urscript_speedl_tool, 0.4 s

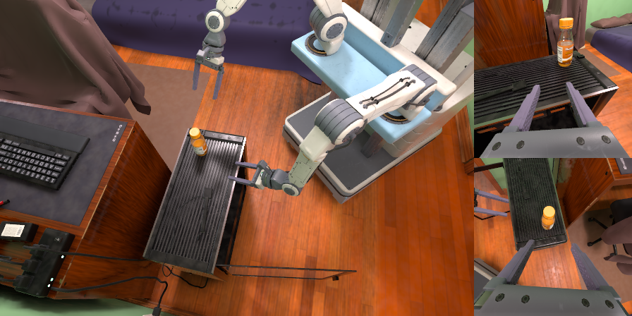R -167 786 670, -29 87 -40, -87 -6 49, 76. L -69 966 430, -83 40 39, 42 -1 91, 54. Camera 1568, -6 89 45, 100 6 0

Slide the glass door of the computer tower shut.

speedl(in_tool([-0.066, 0.018, -0.088, -0.16, 0.36, 0.39]), a=5) # right
rq_move(2) # right
speedl(in_tool([-0.108, -0.078, -0.190, 0.10, -0.17, -0.07]), a=5) # left
rq_move(122) # left
